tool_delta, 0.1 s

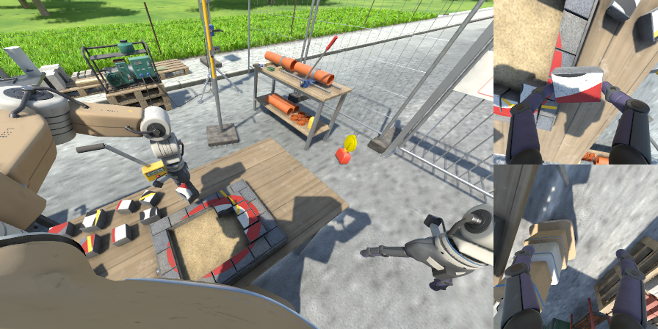R 380 479 90, 0 100 0, 88 0 -47, 126, tips 0 -74 146, 0 74 147. L -238 551 373, -1 100 1, -81 -1 58, 70, tips 0 47 146, 0 -40 147. Base. Camera 1486, 0 73 68, 100 0 0

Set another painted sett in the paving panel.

R500500501t500500500i500500500 L516476500501500453485t500485499i500522496
